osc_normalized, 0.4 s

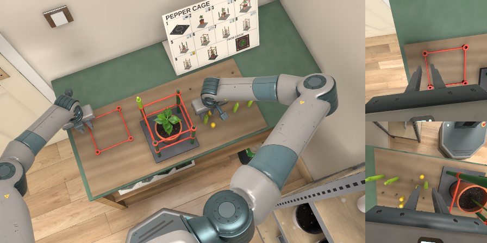R 439 -466 118, 0 0 -100, 17 99 0, 38. L 674 -21 62, 0 0 -100, -16 -99 0, 30. Base. Camera 114 -140 1428, 26 -16 -95, -54 -84 0

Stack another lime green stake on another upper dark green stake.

[-0.004, 0.001, -0.100, 0.000, 0.000, 0.000, 0.40, 0.000, 0.000, 0.000, 0.000, 0.000, 0.000, 0.54, 0.000, 0.000, 0.000]
